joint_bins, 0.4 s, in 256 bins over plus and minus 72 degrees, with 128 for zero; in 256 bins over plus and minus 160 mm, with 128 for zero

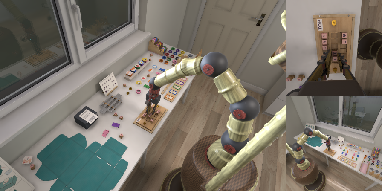R joints -7 15 33 95 0 38 77, 567 67 76, 0 0 -100, -94 -34 0, 22. Torso joints 123. Base. Camera 21 688 1085, 50 -48 -72, -64 -77 7

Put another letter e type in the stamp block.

111 131 126 123 127 132 98 53 128 128 128 128
